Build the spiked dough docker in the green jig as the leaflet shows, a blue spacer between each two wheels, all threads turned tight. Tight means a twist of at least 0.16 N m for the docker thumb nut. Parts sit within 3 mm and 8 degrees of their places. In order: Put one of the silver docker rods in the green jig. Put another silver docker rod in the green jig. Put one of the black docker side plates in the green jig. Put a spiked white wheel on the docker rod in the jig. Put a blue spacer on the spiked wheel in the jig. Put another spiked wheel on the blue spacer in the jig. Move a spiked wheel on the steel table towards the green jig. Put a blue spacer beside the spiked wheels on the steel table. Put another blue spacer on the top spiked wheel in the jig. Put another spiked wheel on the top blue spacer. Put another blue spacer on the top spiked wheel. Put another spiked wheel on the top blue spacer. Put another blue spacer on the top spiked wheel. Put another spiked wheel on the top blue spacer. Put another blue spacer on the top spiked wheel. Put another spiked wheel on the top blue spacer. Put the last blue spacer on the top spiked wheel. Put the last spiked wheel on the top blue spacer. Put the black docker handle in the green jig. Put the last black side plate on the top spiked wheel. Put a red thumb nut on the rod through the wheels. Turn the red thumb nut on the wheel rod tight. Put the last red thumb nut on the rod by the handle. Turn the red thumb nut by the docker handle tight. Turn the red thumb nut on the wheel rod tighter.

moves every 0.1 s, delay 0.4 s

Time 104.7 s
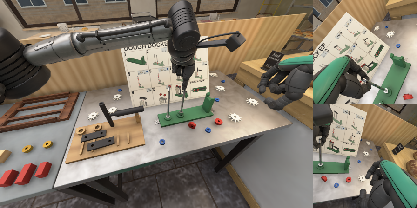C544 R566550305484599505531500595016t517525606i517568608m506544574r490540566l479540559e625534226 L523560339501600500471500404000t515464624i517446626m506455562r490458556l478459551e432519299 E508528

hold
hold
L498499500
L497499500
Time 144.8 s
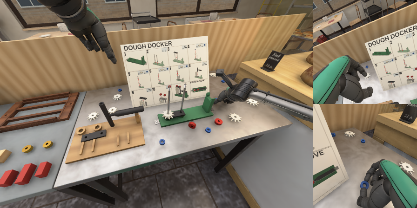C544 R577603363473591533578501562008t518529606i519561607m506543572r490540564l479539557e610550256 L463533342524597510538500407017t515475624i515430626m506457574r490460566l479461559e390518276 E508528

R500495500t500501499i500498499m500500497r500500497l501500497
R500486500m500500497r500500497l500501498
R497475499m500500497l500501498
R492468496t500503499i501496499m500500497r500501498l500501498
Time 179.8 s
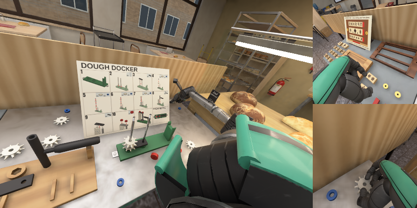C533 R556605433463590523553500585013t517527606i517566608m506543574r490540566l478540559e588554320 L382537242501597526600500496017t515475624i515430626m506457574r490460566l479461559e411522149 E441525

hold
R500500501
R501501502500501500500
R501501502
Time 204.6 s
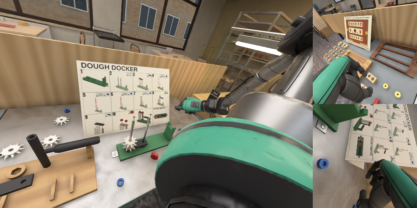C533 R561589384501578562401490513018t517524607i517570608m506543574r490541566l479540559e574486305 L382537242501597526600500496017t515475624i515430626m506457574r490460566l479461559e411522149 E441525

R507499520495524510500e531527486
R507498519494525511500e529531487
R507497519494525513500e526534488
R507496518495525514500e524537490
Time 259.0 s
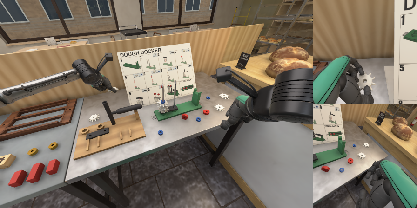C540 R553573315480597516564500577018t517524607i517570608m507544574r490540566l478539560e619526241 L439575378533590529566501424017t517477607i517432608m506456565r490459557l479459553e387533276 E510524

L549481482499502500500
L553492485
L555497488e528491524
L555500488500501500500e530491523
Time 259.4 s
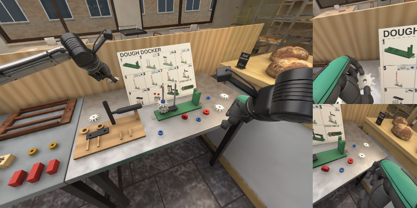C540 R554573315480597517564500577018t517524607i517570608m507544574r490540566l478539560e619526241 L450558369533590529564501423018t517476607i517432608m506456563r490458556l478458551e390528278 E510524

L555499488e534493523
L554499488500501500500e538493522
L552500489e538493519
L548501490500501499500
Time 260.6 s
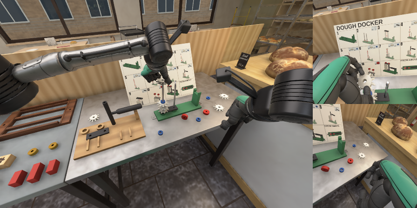C540 R553573315480597516564500577018t517524607i517570608m507544574r490540566l478539560e619526241 L503557356534590527562500421018t516476607i517432608m506455563r490458556l478458551e421523298 E510524

L499502499
L499504500
L499505500
L500505500
L500504499
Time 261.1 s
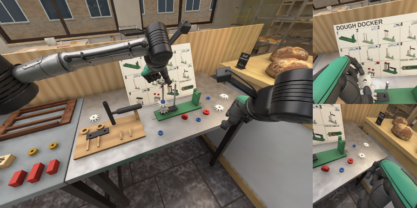C540 R553573315480597516564500577018t517524607i517570608m507544574r490540566l478539560e619526241 L503557356535590527561500421018t516476607i517432608m506455563r490458556l478458551e421523298 E510524

L500502499
hold
hold
L500513500
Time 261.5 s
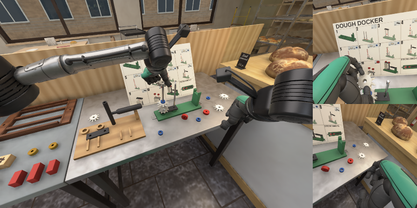C540 R553573315480597516564500577018t517524607i517570608m507544574r490540566l478539560e619526241 L503559356535590527561500421018t516476607i517432608m506455563r490458556l478458551e421524298 E510524

L500528500e498509501
L500538500500501500500e498513501
L499540500e498515501
L500533500
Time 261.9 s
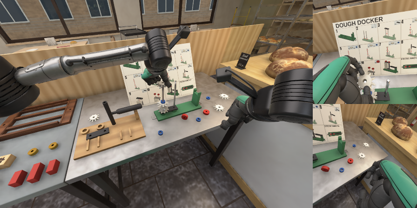C540 R553573315480597517564500577018t517524607i517570608m507544574r490540566l478539560e619526241 L503562356535590527562500421018t516476607i517432608m506455563r490458556l478458551e421525298 E510524

L500524499500501500500
L500511499
L500504499
hold
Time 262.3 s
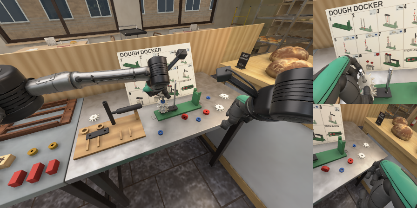C540 R553573314480597516564500577018t517524607i517570608m507544574r490540566l478539560e619526241 L503577356535590527561500421018t516476607i517432608m506455563r490458556l478458551e420531299 E510524

hold
Lt500497499i501504499
Lt500501500i500501500
Li500499500
Lt500502500i500498500
Lt500503500i500496500m500500501
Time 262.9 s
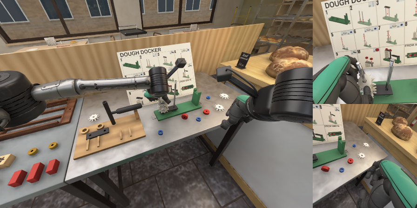C540 R553572314480597516564500577018t517524607i517570608m507544574r490540566l478539560e619526241 L503580356535590527560500420018t516476607i517432608m506455563r490458556l478458551e420532299 E510524

Lt499507500i499491499m500501505r500502503l500501501
Lm500501506r500502506l501503503
Lm500500506l501503504
Lt500501500m500500506l501501505
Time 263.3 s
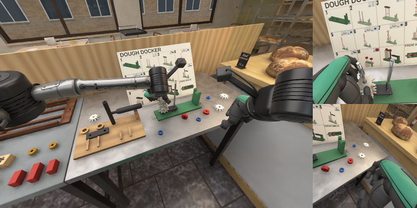C540 R553572314480597516564500577018t517524607i517570608m507544574r490540566l478539560e619526241 L503580356535590527560500420020t516478607i517431608m506455563r490458556l478458551e420532299 E510524

Lm500500505r500500502l500500504
L499497499r500500502
L497491498m500500502r500500502l500500502
L496486497r500500502
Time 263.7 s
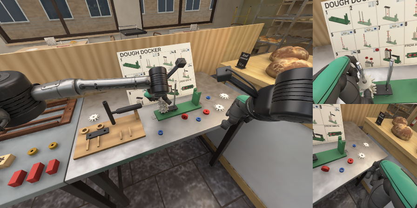C540 R553572314480597516564500577018t517524607i517570608m507544574r490540566l478539560e619526241 L503580356535590527560500420030t515484607i516422607m506456569r490460562l479461555e420532299 E510524

L496483498r500500502
L498487498
L499493499
L500498500
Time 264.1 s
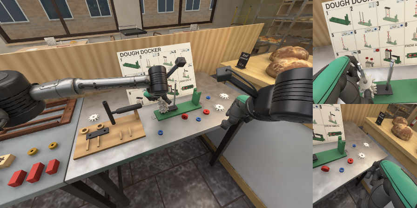C540 R553572314480597516564500577018t517524607i517570608m507544574r490540566l478539560e619526240 L502578355535590527560500420030t516484607i516422607m506457574r490460564l478461559e419531298 E510524

hold
hold
R491502501501500501500 L492495496499501501500
R481506503501501501500 L483490491499503502500e482492492
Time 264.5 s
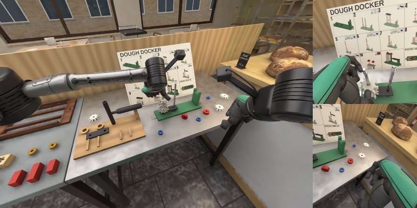C540 R553572314480597516564500577018t517524607i517570608m507544574r490540566l478539560e619526241 L502574355535590527560500420030t516484607i516422607m506457574r490460566l478461559e418530298 E510524

R468510505502502502500 L472483486498505503500e471490486
R459512506502502503500 L463480482498506503500e464491480
R454514507503502503500 L458477480498507504500
R453515507503503503500e467502540 L457476479497508505500
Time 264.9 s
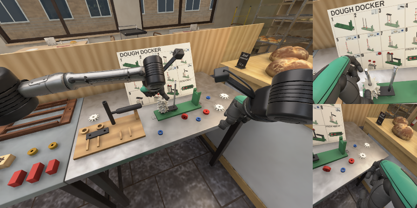C540 R550574315479596517564500577018t517524607i517570608m507544574r490540566l478539560e617526244 L498571353534591525559501419030t516484607i516422607m506457574r490460566l478461559e414528296 E510524

R452515507503503503500e462503539 L457475478497508505500
R452514507503502503500e461506535 L457474478497508505500
R452515507504502504500e461510531 L457476478497508505500
R452515508504503504500e458511528 L458476479497508505500
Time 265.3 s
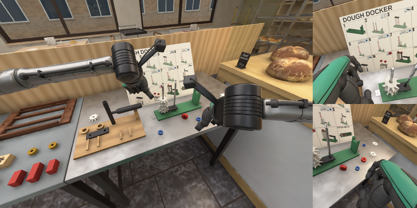C540 R531579319476595522567500574018t517524607i517570608m507544574r490540566l478539560e606527260 L482563345531593519550501414030t516484607i516422607m506457574r490460566l478461559e399525286 E510524

R456518507503503503500e459513524 L464480482497506504500
R462521506503502503500e463515518 L472484486498505503500
R475524503e476515510 L482490491498504502500
R488523502e488512504 L490494495
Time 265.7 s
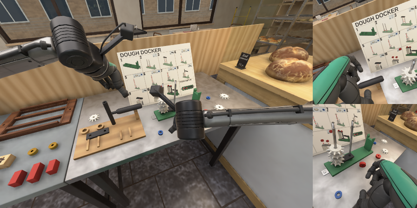C540 R511586322472592527570500572018t517524607i517570608m507544574r490540566l478539560e588531274 L464553336527595513540501408030t516484607i516422607m506457574r490460566l478461559e385525272 E510524

R497515500 L496496498
hold
R501500500
hold
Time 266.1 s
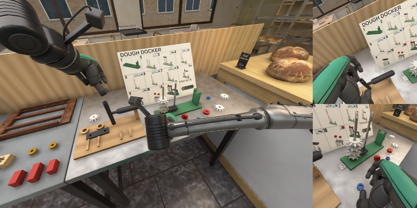C540 R499596324470591530571500570018t517524607i517570608m507544574r490540566l478539560e577537280 L455548332525596509535500406030t516484607i516422607m506457574r490460566l478461559e380526264 E510524

hold
hold
R501499500
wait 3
R501507505
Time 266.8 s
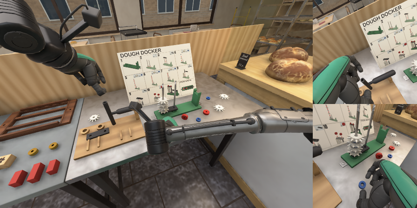C540 R499597324470591530571500570018t517524607i517570608m507544574r490540566l478539560e577537280 L455548332525597509535500406030t516484607i516422607m506457574r490460566l478461559e380526264 E510524

R502515510
R502518508
R501515503
R500508500
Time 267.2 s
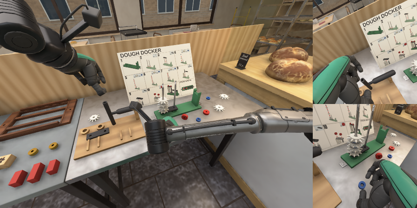C540 R499598325470591530571500570018t517524607i517570608m507544574r490540566l478539560e577538280 L455548332525597509535500406030t516484607i516422607m506457574r490460566l478461559e380526264 E510524

hold
hold
R500501500
hold
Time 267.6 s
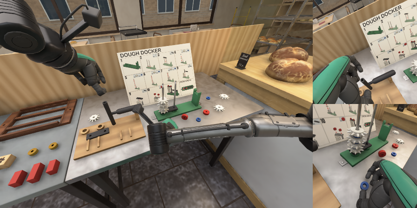C540 R500604327470591530571500571018t517524607i517570608m507544574r490540566l478539560e577541280 L455548331525597509535500406030t516484607i516422607m506457574r490460566l478461559e380526264 E510524

hold
hold
Rt501506500i501494500
Rt501511500i501489500
R500500499t500502499i500498499r500500499
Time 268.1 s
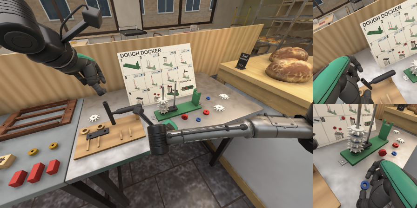C540 R500605328470591530571500571018t517524607i517570608m507544574r490540566l478539560e576542280 L455548332525597509535500406030t516484607i516422607m506457574r490460566l478461559e380526264 E510524

Ri500498499
Ri501497498
Rt500501499i501494498m500500498r500500498l501501498
Rt501503499i501494498m500500497r500500497l501501497
Rt501501501i500501501m500500501r500500501l500500501
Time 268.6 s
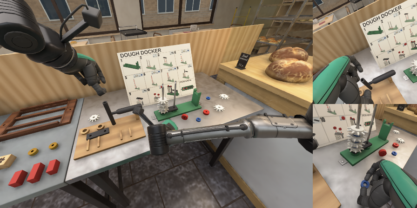C540 R500605327470591530571500571009t517530606i518564608m507544574r490540566l478539560e576542280 L455548332525597509535500406030t516484607i516422607m506457574r490460566l478461559e380526264 E510524

Rt500501500i500499500m500500501r500500502l500500501
Rt499503499i500497499m500500499r500501499l500500499
Ri500496498m500500497r500500497
Rt500505498i501494498m500500497r500500497l501500497
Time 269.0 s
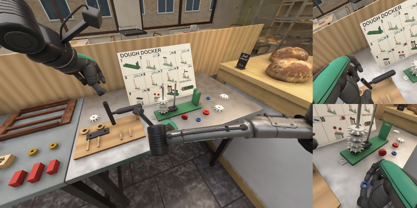C540 R500605327470591530571500571009t518529606i518561607m507544572r490540564l479540557e576542280 L455548332525597509535500406030t516484607i516422607m506457574r490460566l478461559e380526264 E510524

R500495500m500500497r500500497
R500486500m500500497r500500497l501501498e501491501
R500476503m500500497r500500497l500501498e502486501
R501469507e503484500
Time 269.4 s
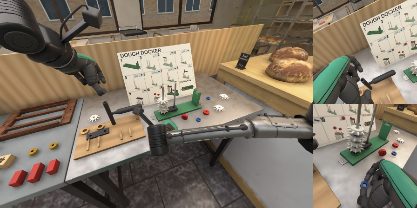C540 R500605327470591530571500571008t518530607i518561607m507544571r490540563l479539557e577542280 L455548332525597509535500406030t516484607i516422607m506457574r490460566l478461559e380526264 E510524

R502463513m500500497r500501497l500500498e505482498
R503458517e503480498
R503454519t499503498m500500497l500501498e502479498
R503453520m500501498r499501498e501480498
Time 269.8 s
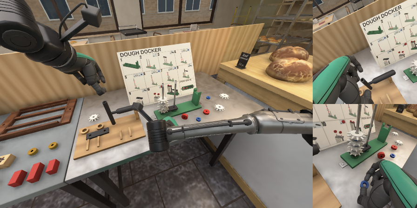C540 R500597328470591530571500571007t518530607i518561608m507544567r490540560l479540554e577536280 L455547331525597509535500406030t516484607i516422607m506457574r490460566l478461559e380526264 E510524

R503452520e499480498
R503452520e498480498
R503452520e497481498
R503452520e493482499
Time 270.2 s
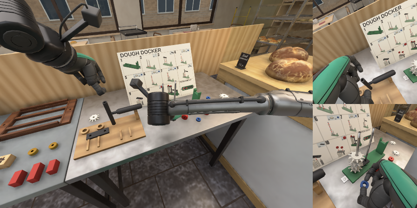C540 R501580335470591530571500570007t518530607i518561608m507544564r490541557l478541552e578528279 L455548331525597509535500406030t516484607i516422607m506457574r490460566l478461559e380526264 E510524

R503463523e491486500
R504484529e491496502
R504504527e493504503
R504515518
